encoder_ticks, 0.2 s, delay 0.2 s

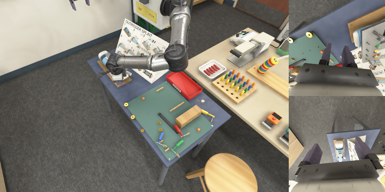R joints 132 74 -122 127 -76 91 -41, 380 -360 341, 0 0 -100, -100 -1 0, 94. L joints 84 47 -102 104 91 -76 18, 483 226 135, -13 -8 -99, -60 -79 14, 32. Torso joints 358. Base. Camera 817 871 927, -38 -46 -80, -77 64 -1
3549,2893,664,3490,1181,3083,1581,94,3003,2588,891,3231,3085,1186,2256,32,358,0,0,2048

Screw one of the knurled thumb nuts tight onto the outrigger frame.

3549,2893,664,3491,1181,3083,1581,94,2955,2628,880,3113,3118,1252,2264,32,357,0,0,2048
